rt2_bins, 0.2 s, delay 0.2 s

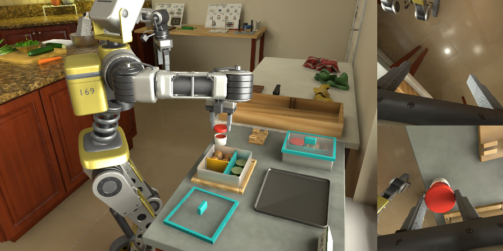R 401 -62 77, 0 0 -100, 74 -67 0, 55. L 274 296 250, 0 0 -100, 0 100 0, 110. Base. Camera -46 -1061 637, 27 85 -45, 95 -32 -4

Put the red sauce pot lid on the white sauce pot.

0 128 128 120 128 128 128 151 128 128 128 128 128 128 0 128 128 128
